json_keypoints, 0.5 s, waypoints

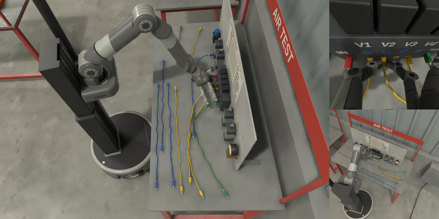R 733 -97 66, 60 -28 -75, -33 -94 8, 6, tips 0 -16 174, 30 126 156, 0 14 177, -30 128 153. Base. Camera 342 -922 1368, 3 50 -87, 97 -21 -8
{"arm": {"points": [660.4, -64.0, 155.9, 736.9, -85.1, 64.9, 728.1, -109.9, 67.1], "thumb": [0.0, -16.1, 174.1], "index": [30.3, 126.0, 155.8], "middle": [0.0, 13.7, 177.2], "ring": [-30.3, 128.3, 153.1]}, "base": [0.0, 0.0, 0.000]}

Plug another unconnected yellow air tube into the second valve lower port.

{"arm": {"points": [660.2, -65.0, 155.8, 740.3, -74.7, 63.8, 724.8, -120.2, 67.7], "thumb": [0.0, -27.4, 176.6], "index": [30.3, 125.0, 156.7], "middle": [0.0, 25.2, 178.4], "ring": [-30.3, 122.6, 158.9]}, "base": [-0.3, 0.0, 0.000]}
